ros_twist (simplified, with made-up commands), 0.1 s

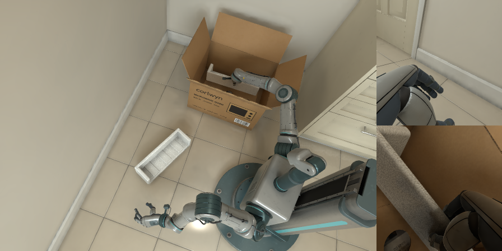R 522 -633 155, -15 -3 -99, 38 -92 -4, 8, tips 15 35 122, 21 60 122, 3 56 122, -12 55 118, -28 55 107. L 544 390 183, 75 -32 -58, -42 -91 -5, 48, tips 15 -16 122, 21 -79 124, 4 -79 123, -12 -79 119, -28 -81 107. Camera 324 467 1519, 19 -41 -89, -84 -54 7

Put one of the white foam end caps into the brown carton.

right_twist: {linear: {x: 0.012, y: -0.013, z: -0.095}, angular: {x: 0.10, y: -0.15, z: 0.07}}
right_gripper: {position: 0.000}
right_thumb: {thumb_x: 0.000, thumb_y: 0.000, thumb_z: 0.000}
right_index: {index_x: 0.000, index_y: 0.000, index_z: 0.000}
right_middle: {middle_x: 0.000, middle_y: 0.000, middle_z: 0.000}
right_ring: {ring_x: 0.000, ring_y: 0.000, ring_z: 0.000}
right_little: {little_x: 0.000, little_y: 0.000, little_z: 0.000}
left_twist: {linear: {x: 0.000, y: 0.000, z: 0.000}, angular: {x: 0.00, y: 0.00, z: 0.00}}
left_gripper: {position: 0.049}
left_thumb: {thumb_x: 0.000, thumb_y: 0.000, thumb_z: 0.000}
left_index: {index_x: 0.000, index_y: 0.000, index_z: 0.000}
left_middle: {middle_x: 0.000, middle_y: 0.000, middle_z: 0.000}
left_ring: {ring_x: 0.000, ring_y: 0.000, ring_z: 0.000}
left_little: {little_x: 0.000, little_y: 0.000, little_z: 0.000}
